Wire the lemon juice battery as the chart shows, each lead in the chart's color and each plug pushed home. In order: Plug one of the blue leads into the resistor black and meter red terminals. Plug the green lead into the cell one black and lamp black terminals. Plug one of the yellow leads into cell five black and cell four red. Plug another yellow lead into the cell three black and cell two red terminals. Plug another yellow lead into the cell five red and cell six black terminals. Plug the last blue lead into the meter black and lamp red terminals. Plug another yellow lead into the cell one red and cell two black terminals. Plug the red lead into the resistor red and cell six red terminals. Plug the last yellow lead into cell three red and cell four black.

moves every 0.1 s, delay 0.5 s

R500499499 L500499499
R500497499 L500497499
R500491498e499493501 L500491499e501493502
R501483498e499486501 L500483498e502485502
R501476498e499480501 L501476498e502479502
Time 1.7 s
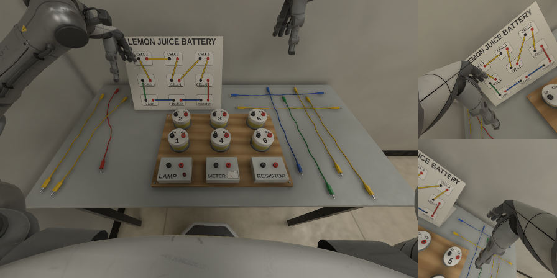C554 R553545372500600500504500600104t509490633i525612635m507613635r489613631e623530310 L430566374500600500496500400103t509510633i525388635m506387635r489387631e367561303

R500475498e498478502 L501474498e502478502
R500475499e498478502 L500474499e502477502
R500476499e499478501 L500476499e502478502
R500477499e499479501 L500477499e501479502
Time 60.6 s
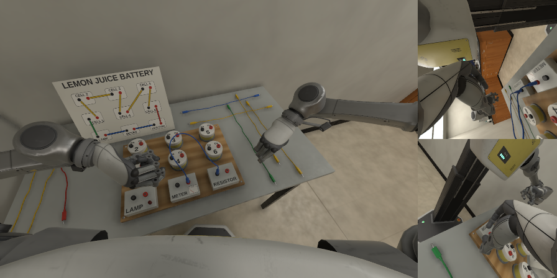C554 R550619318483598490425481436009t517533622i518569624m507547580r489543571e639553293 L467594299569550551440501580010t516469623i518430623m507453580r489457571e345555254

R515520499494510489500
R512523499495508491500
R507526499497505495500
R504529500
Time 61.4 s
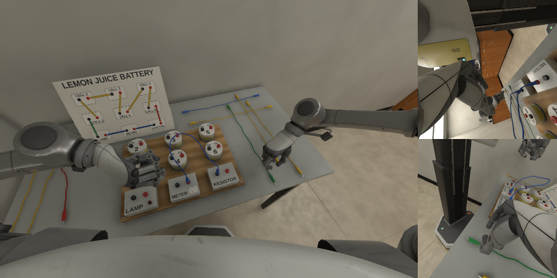C554 R564637317509595471406499467009t517533622i518569624m507547580r489543571e640554292 L467594299569550552440500580010t516469623i518430623m507453580r489457571e345555253

hold
hold
R502502496 L500499499
R503506492
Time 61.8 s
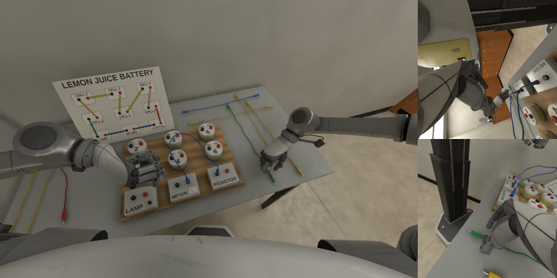C554 R564646317510595470405500468009t517533622i518569624m507547580r489543571e638558294 L467594299569550552440500580010t516469623i518430623m507453580r489457571e345555253

R505510487500501499500
R506511485
R504511489
R502510494
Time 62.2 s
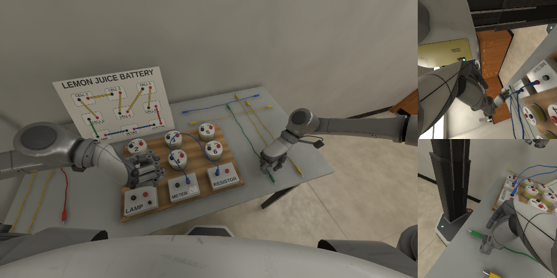C554 R564646317510595471405500468009t517533622i518569624m507547580r489543571e638559294 L467594299570550552440500580010t516469623i518430623m507453580r489457571e345555253

R500508497
R500505499
hold
R501502500t500500501i499501501
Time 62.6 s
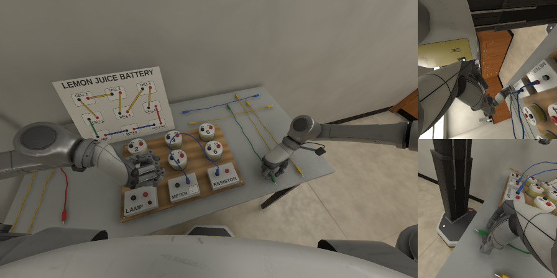C554 R567651312510595471405501469009t517533622i518569624m507547580r489543571e639560292 L467594299570550552440500580010t516469623i518430623m507453580r489457571e345555253

Ri500500501
Rt500504501i500496501
hold
Rt501504500
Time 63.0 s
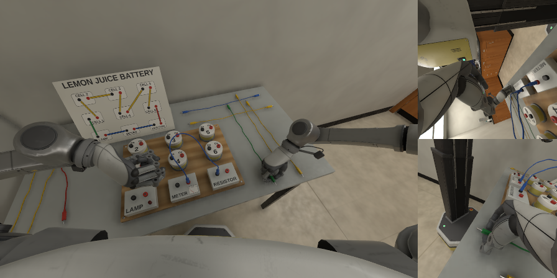C554 R567653311510595470405500468009t517533622i518568623m507547580r489543571e639562292 L467594299570550552440500580010t516469623i518430623m507453580r489457571e345555253

Rt501505500i501496500
Ri501496500
Rt500504501i500496501
Rt500501500i500499500
Rt500504498i500497498m500500498r500501498
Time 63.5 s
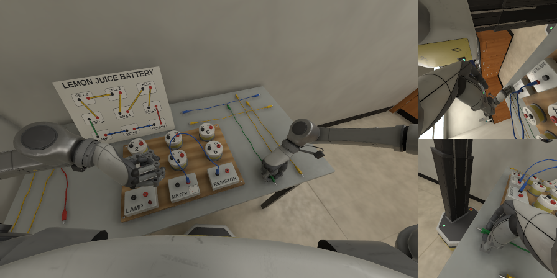C554 R567653311510595471405500468004t517536622i519565623m507547580r489543571e639562292 L467594299570550552440500580010t516469623i518430623m507453580r489457571e345555254

Rt500504498m500500496r500500497
Rt500505499i500495499r500500497
Rm500500497r500500497
Rm500500497r500501497
hold
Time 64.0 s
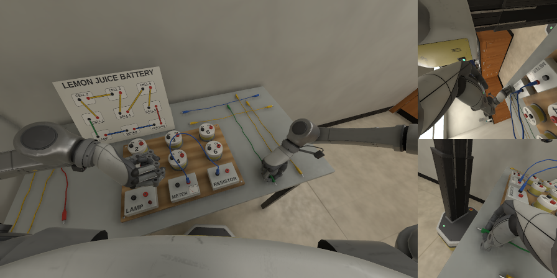C554 R567653311510595471405500469000t518538622i519563624m507547580r489543571e639562292 L467594299570550552440500580010t516469623i518430623m507453580r489457571e345555254

hold
R501499499 Lt500501499i500498500
R501496499
R501488499502499501500 Lt500501500
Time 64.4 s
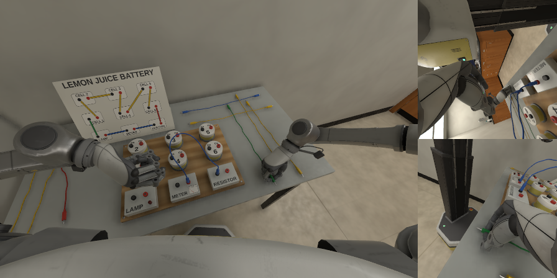C554 R567653311510595471405500468000t518539622i519562623m507547576r489544567e639562292 L467594299570550552440500580010t516469623i518430623m507453580r489457571e345555254

R501480500504498503500t500505499i501495498m500500499r500501499
R502473501507497505500t500504499i501496498m500501498r500501498
R503469502509496507500t500503499i501497499
R503466503512494509500t500503499 L502500500
R503465504513493510500t500504499 L505500502501501501500
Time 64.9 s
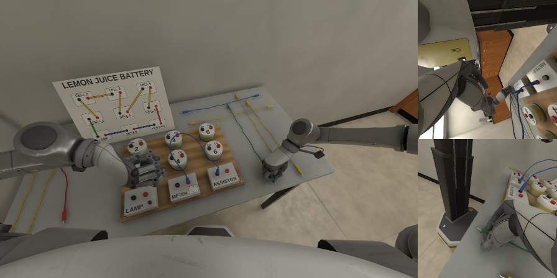C554 R567653311510595471405500468000t518540622i519562624m507547574r489544565e639561291 L467594299570550551440501580012t516469622i518429623m507453580r489457571e345555253

R504465504513494510500t500504498i500496498 L511501508502503502500
R504466504513494510500t500505498i500495498m500500498r500500499 L518502514503504503500
R504466505514494510500t500506497r500501498 L524503518504506504500
R504466505514493510500t500507497i501494497m500500497r500501498 L527503519504507504500
